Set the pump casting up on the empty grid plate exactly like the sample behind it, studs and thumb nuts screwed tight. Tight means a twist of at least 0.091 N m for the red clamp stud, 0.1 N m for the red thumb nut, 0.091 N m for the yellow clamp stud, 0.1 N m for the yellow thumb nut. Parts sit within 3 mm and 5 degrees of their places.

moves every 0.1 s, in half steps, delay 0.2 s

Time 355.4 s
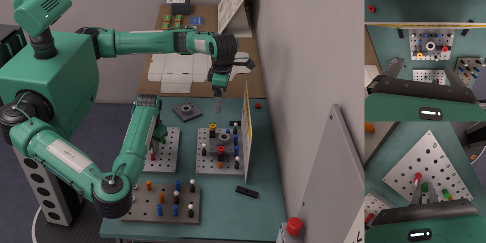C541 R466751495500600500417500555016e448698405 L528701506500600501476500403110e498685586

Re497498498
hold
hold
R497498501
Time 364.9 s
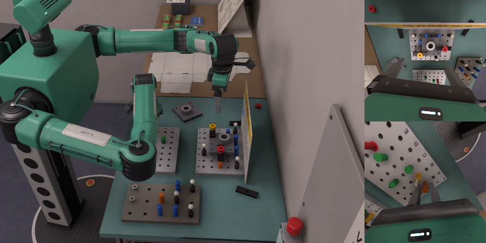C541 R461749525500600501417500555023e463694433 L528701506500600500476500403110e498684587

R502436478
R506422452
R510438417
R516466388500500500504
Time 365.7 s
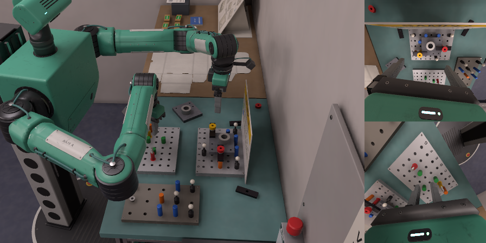C541 R467732494500600501417499555027e448685403 L528701506500600500476500403110e498684587

R520500374e412496414
R519500376
R519500376
R522506380
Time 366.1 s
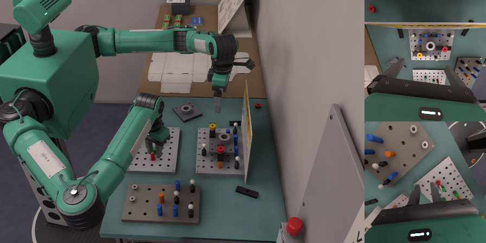C541 R472732465500600501417499555027e428685383 L528701506500600501476500403110e498684586

R520526395
R514544415
R509546451
R503538483
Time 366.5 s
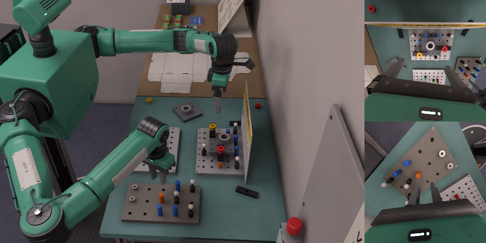C541 R476738441499600500417499555027e413688374 L528701506500600501476500403110e498684586

R501520498
hold
R498498503
hold
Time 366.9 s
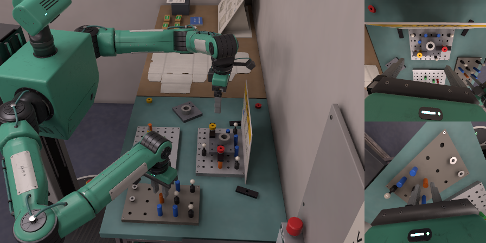C541 R477744439499600500417499555027e411690373 L528701506500600501476500403110e498684586

hold
hold
R500498504
R499498506
hold
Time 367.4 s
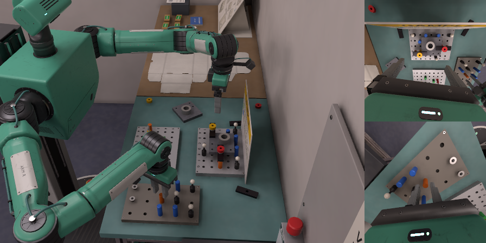C541 R477744439500600500417500555027e411690373 L528701506500600501476500403110e498684586

hold
hold
R499512502
R501526503e505504503
R499528502
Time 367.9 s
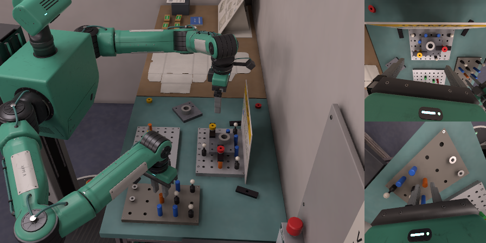C541 R477744439500600500417500555027e411691373 L528701506500600501476500403110e498684586

R499522502
R496512502
hold
R499498502
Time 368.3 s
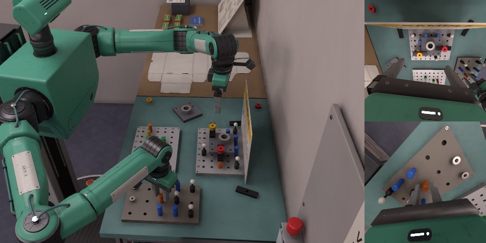C541 R477750439499600500417500555027e411692373 L528701506500600501476500403110e498684586

R499498502500502500473
hold
hold
hold
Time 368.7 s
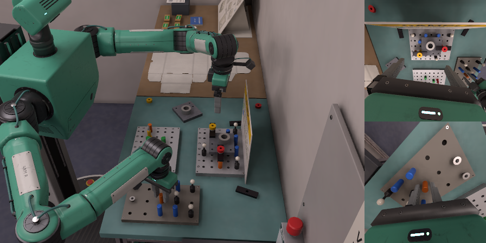C541 R477750439499600500417500556016e411692373 L528701506500600501476500403110e498684586

hold
hold
R499484502
R497472505
R493466524
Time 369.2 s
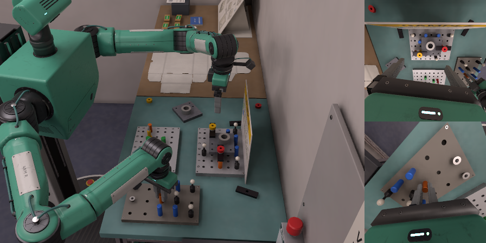C541 R477749439499600500417500556014e411691373 L528701506500600501476500403110e498684586

R487464548
R479474576
R473486598
R469494608
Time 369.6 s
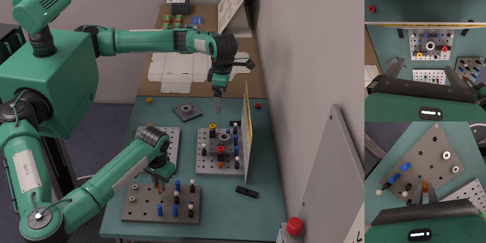C541 R474742449500600500417500556014e417690376 L528701506500600501476501403110e498684586

R469498608
R473504598e568506550
R478508583e556504543
R483512555
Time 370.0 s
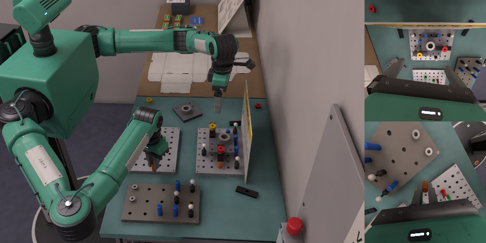C541 R468742472500600500417500556014e432691387 L528701506500600501476500403110e498684586

R490514531
R494508513
hold
hold
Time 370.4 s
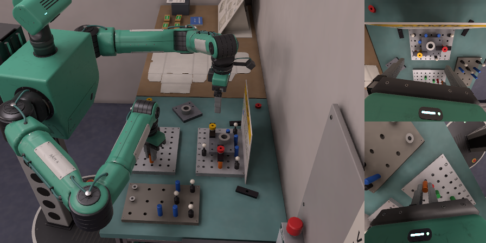C541 R466745480499600500417500556014e438692392 L528701506500600501476500403110e498684586

R499498502
R499500502
R499506502
R499512502
R497518501500498500500
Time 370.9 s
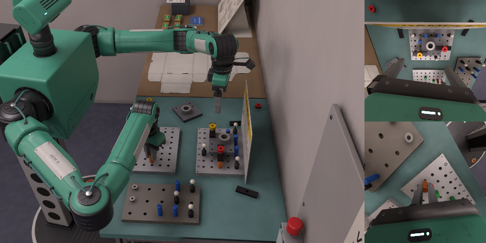C541 R466745480500600500417500556014e438693392 L528701506500600501476500403110e498684586

R497520501
R499514502
hold
hold
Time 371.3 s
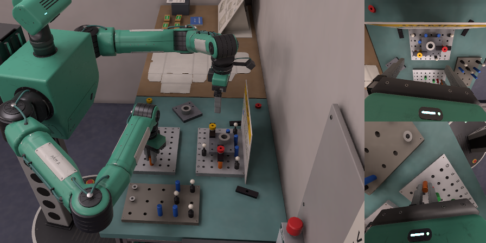C541 R465749480499600500417499555014e438695392 L528701506500600501476500403110e498684586

R499500502500500500510
R499500502500500500509
hold
hold
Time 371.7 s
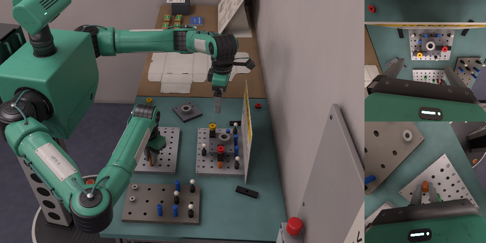C541 R466750480499600500417499555023e438695392 L528701506500600501476500403110e498684586

R497486501
R497468501
R510450487
R529436464
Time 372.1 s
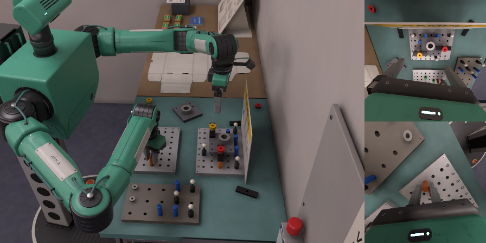C541 R466746480499600500417500555023e438693392 L528701506500600501476500403110e498684586

R551442435
R571468414
R577492409500500500504
R572508413
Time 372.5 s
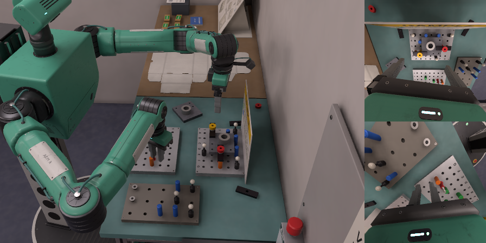C541 R477736467499600500417499555023e432688386 L528701506500600500476500403110e498684587

R556520431
R532526459
R513522482
hold
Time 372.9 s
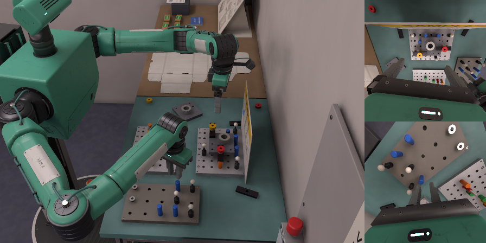C541 R489740452499600500417499555027e427689383 L528701506500600501476500403110e498684587

hold
hold
hold
R499500502
hold
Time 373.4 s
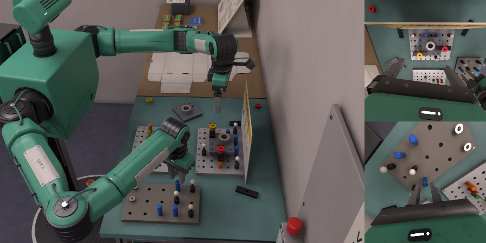C541 R490741451499600500417499555027e427690383 L528701506500600501476500403110e498684587

hold
hold
R498512503e502502501
R498528503e500508500
R499530502
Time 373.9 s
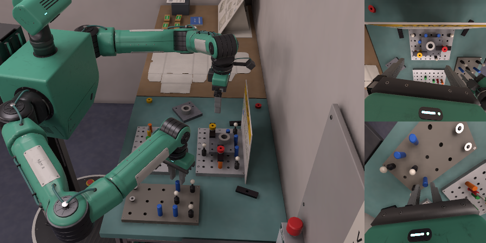C541 R490742451499600500417499555027e427690383 L528701506500600501476500403110e498684587

R499524502
hold
hold
R497498501498500499473
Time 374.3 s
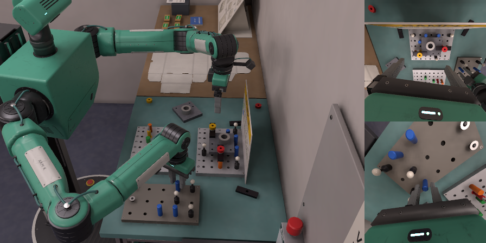C541 R490748451499600500417499555027e427692383 L528701506500600501476500403110e498684587

hold
hold
hold
hold
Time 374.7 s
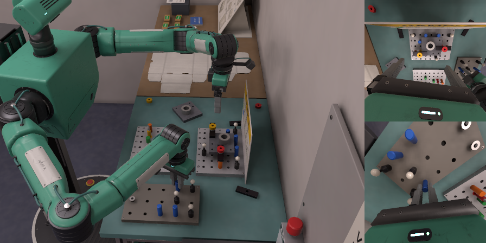C541 R490748451499600499417500555014e427692383 L528701506500600501476500403110e498684587

hold
R499482502
R497464505
R494444517
R492432537
R484442572
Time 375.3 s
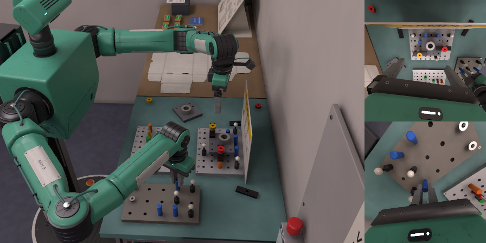C541 R490743452500600499417500555014e428689383 L528701506500600501476500403110e498684587

R477462603
R473482617
R473492622e567492567
R471498621
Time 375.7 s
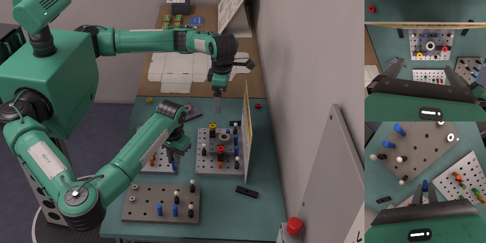C541 R486732469500600499417500555014e439686393 L528701506500600501476501403110e498684586

R471500621
R473502622
R473508617
R476526600
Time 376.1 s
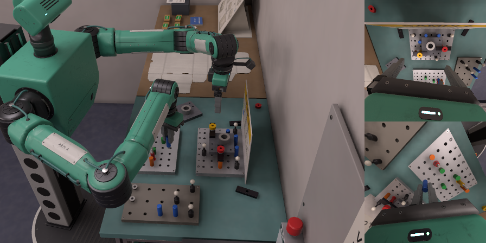C541 R480732496500600499417500555014e454685411 L528701506500600501476500403110e498684586

R482542580
R489544545
R495534516
R496520502
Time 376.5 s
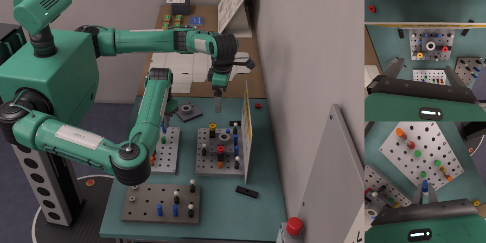C541 R476739517499600499417500555014e461689426 L528701507500600500476500403110e498684586

hold
hold
hold
hold
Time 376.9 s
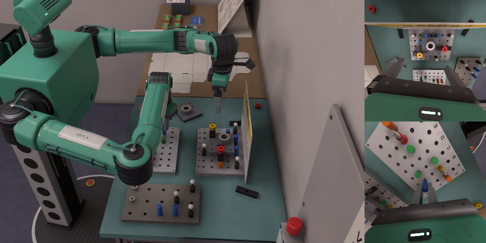C541 R475743518500600499417500555014e461691426 L528701506500600500476500403110e498684586

hold
R498498496
hold
R497498498
hold
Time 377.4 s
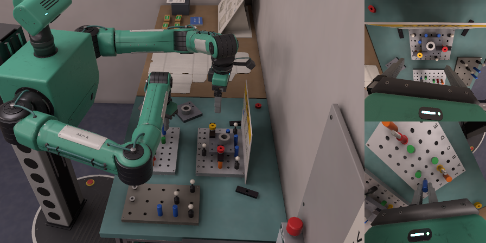C541 R475743517500600499417500555014e461691426 L528701506500600500476500403110e498684586

R498498499
R498500499
R498504499
R497510501
R497518501
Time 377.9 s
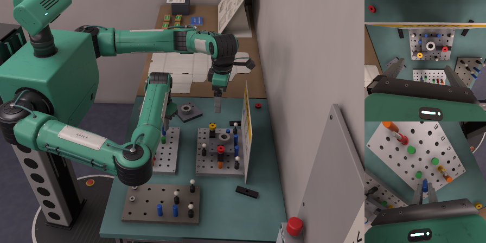C541 R475744517500600499417500555014e461691426 L528701506500600500476500403110e498684586

R498520499
R498514499
hold
hold
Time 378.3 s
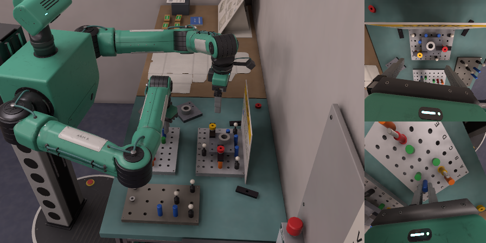C541 R475747517500600500417500555014e461693426 L528701506500600500476500403110e498684586

R498500499500500500510
R498500499500500500509
hold
R497498501
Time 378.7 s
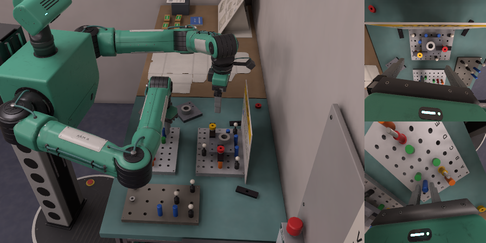C541 R475748517500600499417500555023e461693426 L528701506500600500476500403110e498684586

R497494501
R497478501
R498458496
R498438473
R497428444
